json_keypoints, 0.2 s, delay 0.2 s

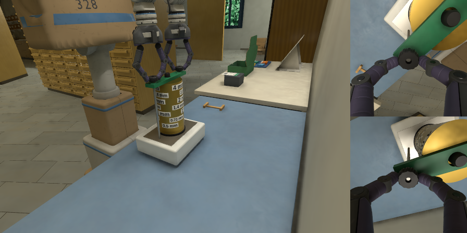R 379 -76 311, 0 -1 -100, 36 93 0, 26, tips 0 -22 146, 0 21 146. L 376 81 311, -1 0 -100, -69 -73 0, 26, tips 0 22 145, 0 -21 146. Base. Camera 783 -530 461, -52 73 -44, 83 56 -6
{"right": {"points": [378.3, -75.8, 431.3, 370.6, -98.1, 311.4, 387.3, -54.7, 311.2], "thumb": [0.0, -22.2, 145.8], "index": [0.0, 20.9, 146.1]}, "left": {"points": [377.0, 80.6, 430.7, 360.3, 64.3, 310.8, 392.2, 98.0, 310.7], "thumb": [0.0, 21.8, 145.2], "index": [0.0, -21.2, 146.3]}, "base": [0.0, 0.0, 0.000]}

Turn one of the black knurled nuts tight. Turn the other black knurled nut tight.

{"right": {"points": [377.9, -83.1, 465.0, 364.9, -116.1, 344.9, 390.7, -49.5, 345.0], "thumb": [0.0, -35.7, 145.8], "index": [0.0, 33.1, 147.0]}, "left": {"points": [376.9, 83.1, 465.8, 351.5, 57.1, 345.9, 401.4, 109.1, 345.7], "thumb": [0.0, 34.9, 145.4], "index": [0.0, -33.7, 146.5]}}
